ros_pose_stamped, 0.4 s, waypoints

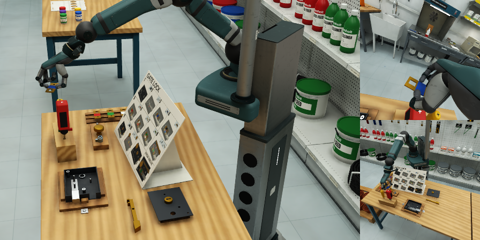R 483 583 297, -14 27 -95, 86 50 1, 13, tips 17 26 107, 18 65 109, 6 44 65. Base. Camera -788 1656 1080, 49 -73 -48, -82 -57 3
pose: {position: {x: 0.4833, y: 0.5835, z: 0.2973}, orientation: {x: -0.492, y: -0.857, z: -0.082, w: 0.130}}
gripper: {position: 0.0134}
thumb: {thumb_x: 0.0172, thumb_y: 0.0264, thumb_z: 0.1068}
index: {index_x: 0.0180, index_y: 0.0654, index_z: 0.1085}
middle: {middle_x: 0.0065, middle_y: 0.0441, middle_z: 0.0649}
base: {forward: 0.0000, left: 0.0000, turn_left: 0.000}

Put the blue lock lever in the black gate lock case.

pose: {position: {x: 0.3936, y: 0.6404, z: 0.2452}, orientation: {x: -0.429, y: -0.890, z: -0.074, w: 0.138}}
gripper: {position: 0.0000}
thumb: {thumb_x: 0.0169, thumb_y: 0.0289, thumb_z: 0.1049}
index: {index_x: 0.0181, index_y: 0.0609, index_z: 0.1066}
middle: {middle_x: 0.0064, middle_y: 0.0441, middle_z: 0.0648}
